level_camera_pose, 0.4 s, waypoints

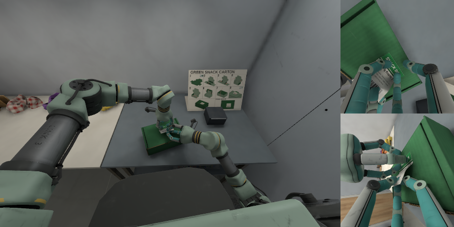R -7 523 367, -83 33 45, 12 90 -43, 0, tips 0 -8 147, 6 4 146, -6 4 146. L -38 538 427, -4 99 12, -34 -12 93, 29, tips 0 23 146, 19 -12 146, -19 -11 146. Base. Head -8 46. Camera 1433, 0 72 69, 100 0 0
R498631342417533545512590457000t500500500i500500500m500500500 L490635357496599512466488593029t500500500i500500500m500500500 B500500500 E500500

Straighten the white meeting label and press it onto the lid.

R499630341417533545512590457006t500496500i504502500m497502500 L491636356496599511465488593039i506495502m495494502
